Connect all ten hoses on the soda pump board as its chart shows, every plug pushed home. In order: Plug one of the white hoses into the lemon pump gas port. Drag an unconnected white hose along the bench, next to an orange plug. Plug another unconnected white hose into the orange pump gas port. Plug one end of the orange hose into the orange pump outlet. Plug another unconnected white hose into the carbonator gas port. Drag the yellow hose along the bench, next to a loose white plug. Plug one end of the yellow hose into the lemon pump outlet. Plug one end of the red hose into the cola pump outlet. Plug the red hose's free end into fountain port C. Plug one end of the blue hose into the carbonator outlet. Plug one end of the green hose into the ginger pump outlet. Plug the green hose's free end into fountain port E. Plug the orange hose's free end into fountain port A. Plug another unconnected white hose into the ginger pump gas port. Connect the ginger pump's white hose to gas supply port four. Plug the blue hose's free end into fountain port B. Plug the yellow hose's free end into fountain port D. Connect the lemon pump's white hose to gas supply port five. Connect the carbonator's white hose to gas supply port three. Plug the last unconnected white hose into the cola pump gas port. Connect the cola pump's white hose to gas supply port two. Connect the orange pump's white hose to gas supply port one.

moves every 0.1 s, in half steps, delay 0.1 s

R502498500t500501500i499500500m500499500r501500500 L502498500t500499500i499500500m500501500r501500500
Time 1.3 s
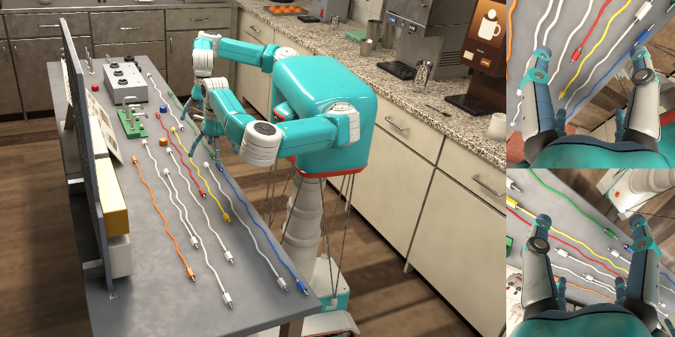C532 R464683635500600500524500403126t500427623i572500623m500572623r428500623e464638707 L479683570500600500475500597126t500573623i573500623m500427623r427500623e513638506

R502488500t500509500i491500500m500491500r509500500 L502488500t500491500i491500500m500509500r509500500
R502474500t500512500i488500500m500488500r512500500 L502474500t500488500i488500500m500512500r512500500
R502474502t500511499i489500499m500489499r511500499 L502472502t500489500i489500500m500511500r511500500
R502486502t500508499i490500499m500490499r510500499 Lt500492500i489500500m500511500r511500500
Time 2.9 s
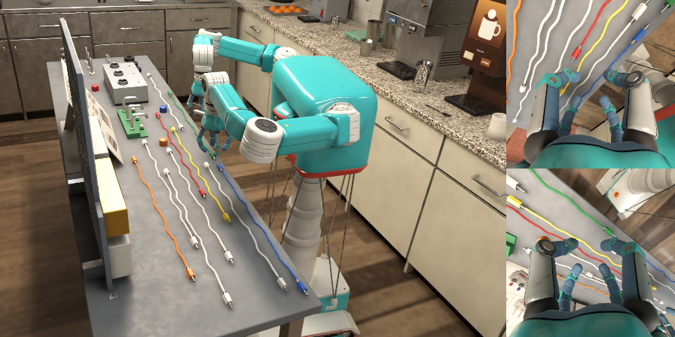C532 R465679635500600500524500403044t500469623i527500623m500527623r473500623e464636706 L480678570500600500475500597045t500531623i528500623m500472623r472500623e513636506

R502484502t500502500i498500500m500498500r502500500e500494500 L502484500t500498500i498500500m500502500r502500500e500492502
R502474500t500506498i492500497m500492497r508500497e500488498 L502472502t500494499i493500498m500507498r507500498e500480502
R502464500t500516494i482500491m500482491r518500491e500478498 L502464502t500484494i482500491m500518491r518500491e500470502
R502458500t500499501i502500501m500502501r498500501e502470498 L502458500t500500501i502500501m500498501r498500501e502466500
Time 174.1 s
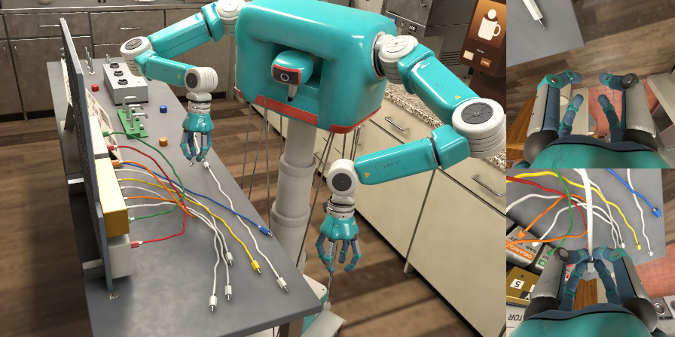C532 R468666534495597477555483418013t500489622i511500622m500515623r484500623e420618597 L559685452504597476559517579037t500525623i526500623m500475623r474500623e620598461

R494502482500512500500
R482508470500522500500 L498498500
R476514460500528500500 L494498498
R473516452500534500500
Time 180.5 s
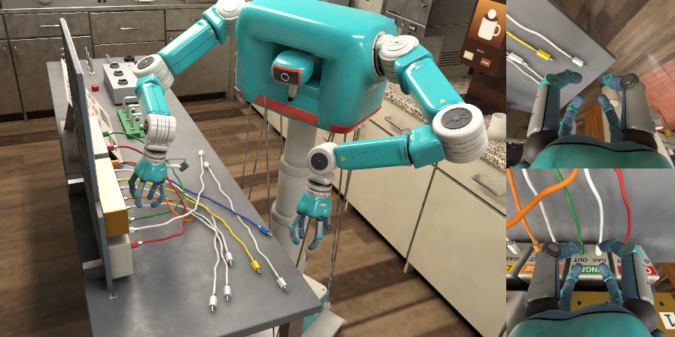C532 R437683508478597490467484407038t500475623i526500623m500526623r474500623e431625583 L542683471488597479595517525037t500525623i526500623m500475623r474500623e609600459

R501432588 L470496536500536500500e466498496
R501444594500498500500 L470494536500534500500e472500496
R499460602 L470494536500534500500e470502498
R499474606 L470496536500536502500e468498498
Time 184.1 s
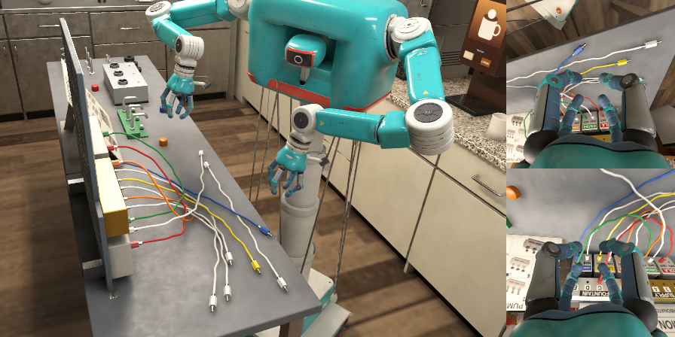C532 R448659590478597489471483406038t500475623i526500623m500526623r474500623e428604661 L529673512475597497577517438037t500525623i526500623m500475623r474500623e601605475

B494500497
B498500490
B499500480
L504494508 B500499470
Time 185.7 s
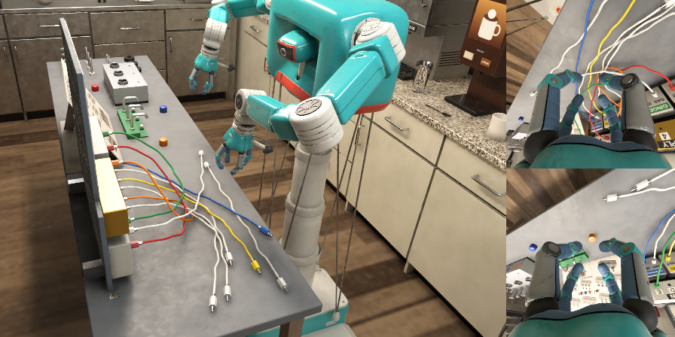C532 R462659647476597502427483434038t500475623i526500623m500526623r474500623e483604718 L491673538478597510533518407037t500525623i526500623m500475623r474500623e535605470

B498477421
B499474423
B500471426
B502470429
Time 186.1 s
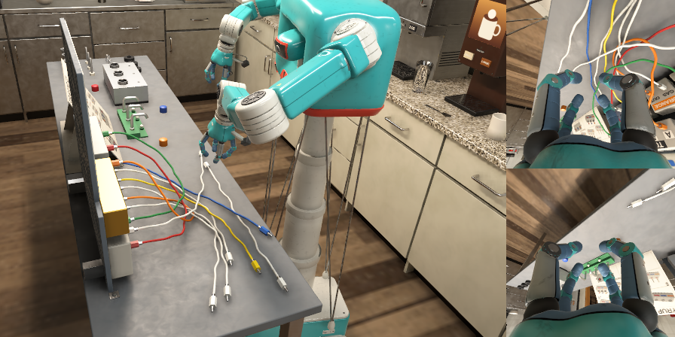C532 R476659667477597508414483453038t500475623i526500623m500526623r474500623e513604731 L480673554481597515511517402037t500525623i526500623m500475623r474500623e507605477

B503468434
B504466443
B505464454
L500498500 B506462460
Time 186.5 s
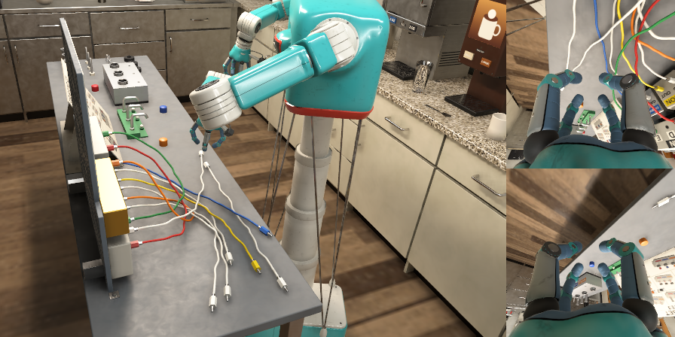C532 R493659682479597512405483472038t500475623i526500623m500526623r474500623e542604736 L472673570484597519490517402037t500525623i526500623m500475623r474500623e482605489

B505461471
R498498500 B505460485
L502498496500498500500 B504459486
B503458493
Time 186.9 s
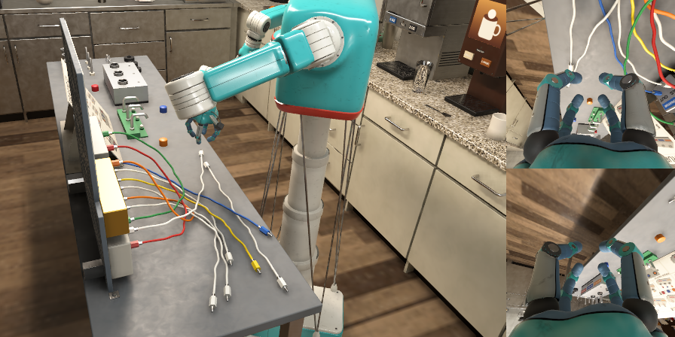C532 R501659689481597515403483484038t500475623i526500623m500526623r474500623e558604737 L468673581487597520479517404037t500525623i526500623m500475623r474500623e468605499

hold
hold
L500508516500506500500 B500500500
L496522534500510500500
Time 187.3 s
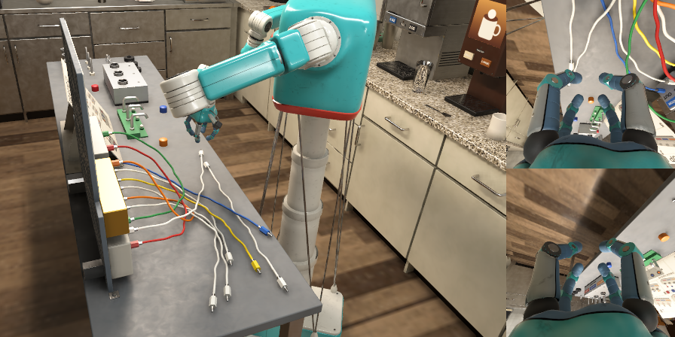C532 R502659689481597515403483485038t500475623i526500623m500526623r474500623e559604737 L468673581487597521478517404037t500525623i526500623m500475623r474500623e467605500

L497534556500516500500
L493546566500522500500
L491552576500524500500
L491554582500526502500
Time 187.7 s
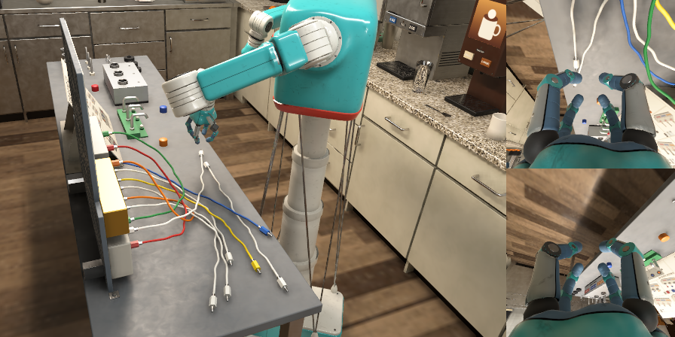C532 R503659689481597515403483485038t500475623i526500623m500526623r474500623e559604737 L467681592490597522467517407037t500525623i526500623m500475623r474500623e466610511

L491554584500526502500
L493556582500526500500
L493550576502524500500
L493542566502520502500
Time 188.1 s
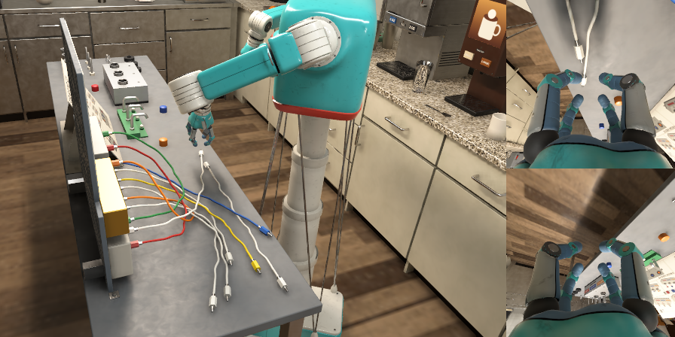C532 R502659689481597515403483485038t500475623i526500623m500526623r474500623e559604737 L464693611494597523449517415037t500525623i526500623m500475623r474500623e467616530

L495532548500514502500
L498520532500510500500
L498508514
L500500504
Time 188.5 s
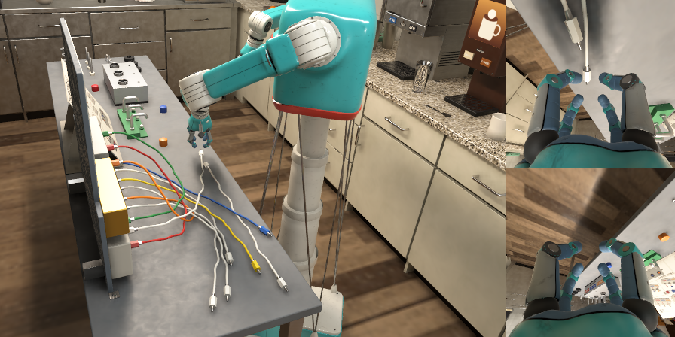C532 R502659689481597515403483485038t500475623i526500623m500526623r474500623e559604737 L463701622497597524440517422037t500525623i526500623m500475623r474500623e472620543

hold
hold
L504512502
L506528504500502500500
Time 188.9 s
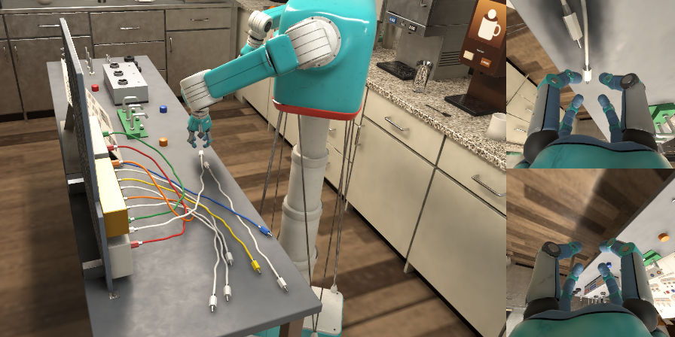C532 R502659689481597515403483485038t500475623i526500623m500526623r474500623e559604737 L463702623497597524439517422037t500525623i526500623m500475623r474500623e472620544

L508538508
L508544508
L506540506
L504532502
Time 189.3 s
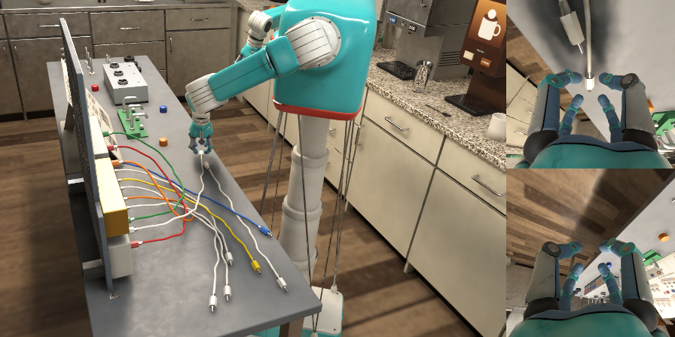C532 R502659689481597515403483485038t500475623i526500623m500526623r474500623e559604737 L464711624497597524439517423037t500525623i526500623m500475623r474500623e478626549

L502524500
L502520498
hold
L502506500t500497500i496500500m500504500r504500500
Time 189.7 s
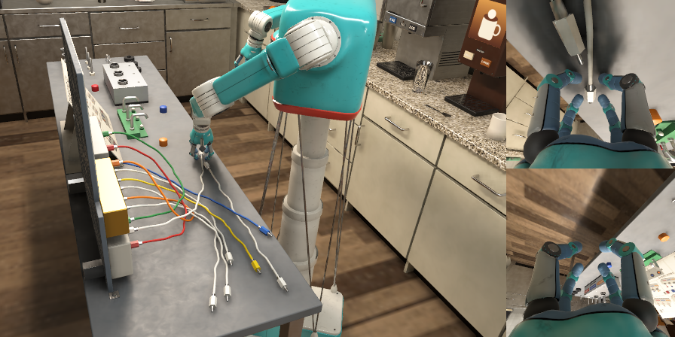C532 R502659689481597515403483485038t500475623i526500623m500526623r474500623e559604737 L464716624497597524439517423036t500524623i525500623m500475623r474500623e480628550

Lt500496500m500505500r505500500
Li496500501m500505500r505500500
Lt500497501i497500501m500505500r505500500
Lt500498501i497500501m500505500r505500500
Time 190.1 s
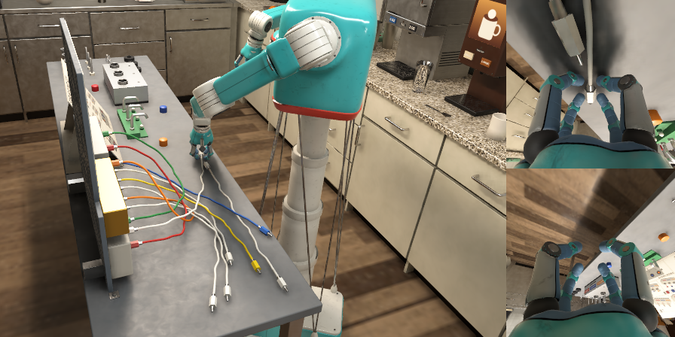C532 R502659689481597515403483485038t500475623i526500623m500526623r474500623e559604737 L464716624497597524439517423027t500519622i520500622m500479623r479500623e480628550

Lt500497501i497500501m500505500r505500500
Lt500497501i496500501m500505500r506500500
Lt500497501i496500501m500500499r501500500
Lt500496500i496500500m500500499
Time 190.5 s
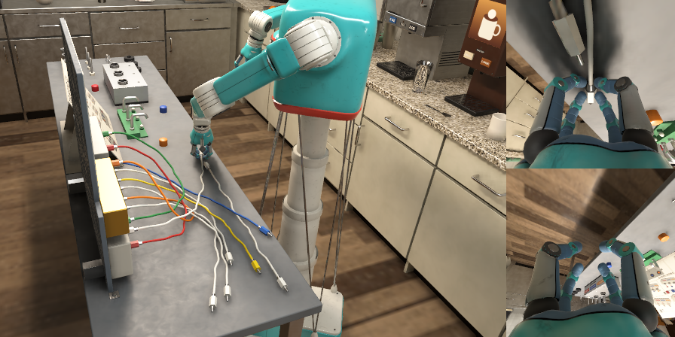C532 R502659689481597515403483485038t500475623i526500623m500526623r474500623e559604737 L464716625497597524439517423019t500515623i516500623m500483624r482500624e480628550

Lt500501500r500500499
Lt500492495i486500492m500517492r518500491
Lt500482489i474500482m500530481r531500480
Lt500475482i466500471m500537471r538500470
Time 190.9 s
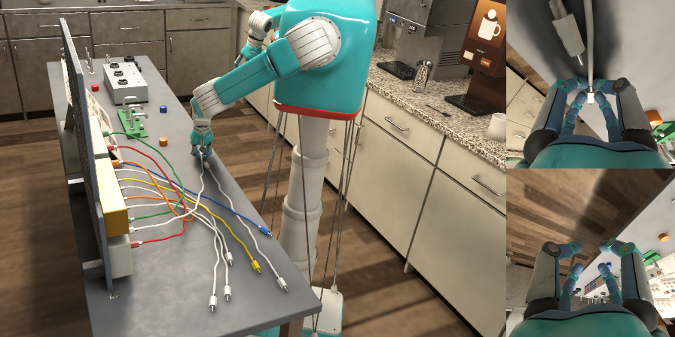C532 R502659689481597515403483485038t500475623i526500623m500526623r474500623e559604737 L464716625497597524439517423016t500513622i513500622m500484623r484500623e480628550

Li467500473m500536472r537500471
Lt500478484
hold
hold
